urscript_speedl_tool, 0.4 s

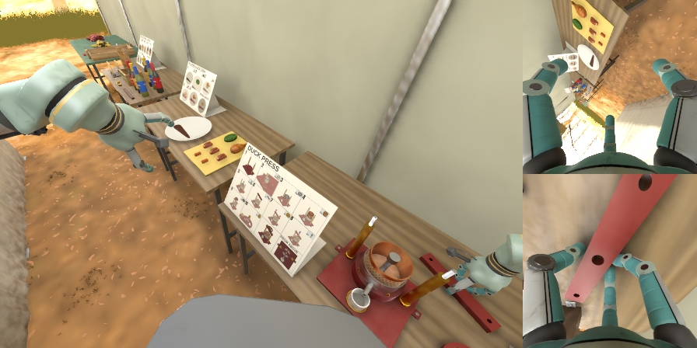R 646 720 227, 0 100 0, 94 0 33, 33, tips 0 -47 147, 9 7 148, -14 8 147. L -293 296 432, -11 74 66, 14 67 -73, 130, tips 0 74 147, 63 -36 147, -63 -36 147. Base. Head 6 44. Camera 739, 0 69 72, 100 0 0

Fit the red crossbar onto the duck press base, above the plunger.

speedl(in_tool([0.000, 0.000, 0.000, 0.00, 0.00, 0.00]), a=5) # right
rq_move(229) # right
set_thumb([0.000, 0.028, -0.006]) # right
set_index([-0.031, -0.019, -0.022]) # right
set_middle([0.028, -0.018, -0.020]) # right
speedl(in_tool([0.000, 0.000, 0.000, 0.00, 0.00, 0.00]), a=5) # left
rq_move(20) # left
set_thumb([0.000, 0.000, 0.000]) # left
set_index([0.000, 0.000, 0.000]) # left
set_middle([0.000, 0.000, 0.000]) # left
set_base([0.000, 0.000, 0.000])
set_head([0.00, 0.00])
